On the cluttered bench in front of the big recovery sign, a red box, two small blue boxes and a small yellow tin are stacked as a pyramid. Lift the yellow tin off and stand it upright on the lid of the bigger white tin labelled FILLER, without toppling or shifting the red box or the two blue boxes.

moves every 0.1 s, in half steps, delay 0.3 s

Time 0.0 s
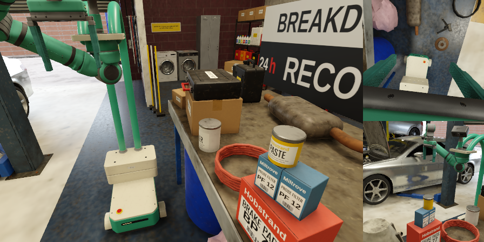C525 R418523394500600500403500477128e336487431

hold
R509502495498498499500
R526504488496496498500
R551508478495492496500
R574510467491488491500
R589512459487484489500e545508457
R596514458486482489500e547508458
R600514455485480486500e545516457
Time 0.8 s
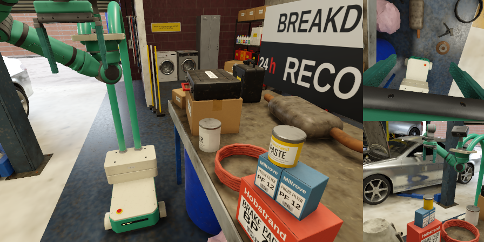C525 R431525389505600495405503470128e341488424

R600514455484478483500e546544442
R600514455482478482500e549560435
R600514455479478483500
R601514456479476483500
R601514456480476481500
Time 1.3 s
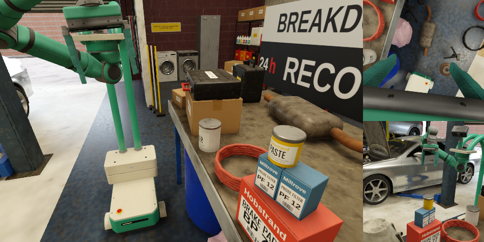C525 R458529376520597483413509451128e355496410

R600514455480474481500e537538469
R599512457478474481500e536536471
R599514457478476481500e538542472
R600514460480476481500e541546471
R600514460480476481500e544546473
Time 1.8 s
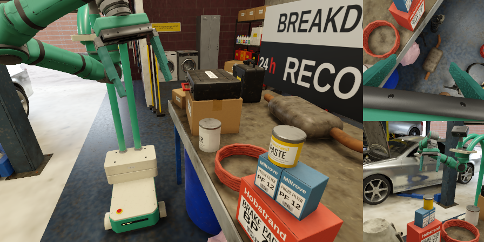C525 R486533364540588473429510430128e368506400

R599516457480476481500e545548475
R598516459482478482500e547550476
R598516459481478484500e553548479
R598518459483480485500e555546482
R597522460485482486500e559546484
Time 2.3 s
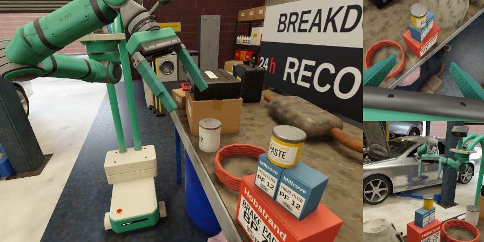C525 R513537353558576471448507415128e381518392

R594524461486484487500e562544488
R587526462487488489500e562538492
R570526470493494492500e554528495
R548522479495498496500
R524514487
